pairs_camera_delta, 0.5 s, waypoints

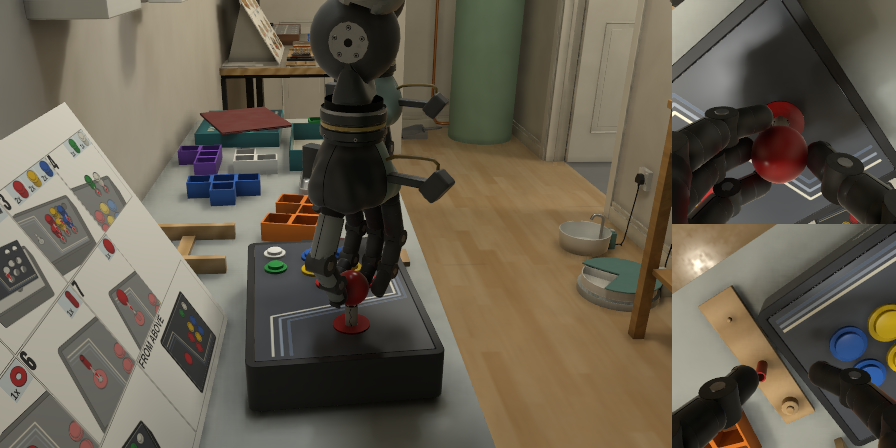R 43 -45 828, 1 92 39, -41 36 -84, 30, tips 0 -25 145, 23 103 129, 0 23 147, -23 103 129. L 14 57 639, -1 92 39, -57 31 -76, 29, tips 0 22 145, 23 -16 145, 0 -25 147, -23 -14 145. Base. Camera 404, -1 -92 -38

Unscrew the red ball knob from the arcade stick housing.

R: position x=+0 y=+0 z=+0 grip=+1 thumb thumb_x=+0 thumb_y=+0 thumb_z=+0 index index_x=+0 index_y=+0 index_z=+0 middle middle_x=+0 middle_y=+0 middle_z=+0 ring ring_x=+0 ring_y=+0 ring_z=+0 | L: position x=+3 y=+0 z=+1 rotation rx=+0.0 ry=-57.8 rz=-24.5 grip=-15 thumb thumb_x=+0 thumb_y=-9 thumb_z=-3 index index_x=+0 index_y=+0 index_z=+0 middle middle_x=+0 middle_y=+12 middle_z=-3 ring ring_x=+0 ring_y=+0 ring_z=+0 | base forward=+0 left=+0 turn_left=+0.0
